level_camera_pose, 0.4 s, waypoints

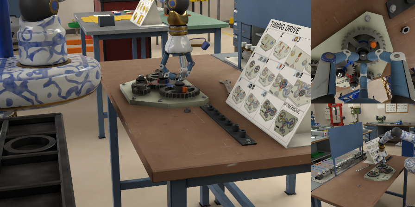R 68 380 1583, 0 100 0, -73 0 -68, 23, tips 0 -20 133, 18 9 133, -15 11 133. Base. Camera 452, -1 28 96, 100 3 0
R517595646500600500427500432023t500500500i500500500m500500500 B500500500

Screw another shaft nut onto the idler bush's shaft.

R518590639500600500455500411031t500496500i502503500m495502500
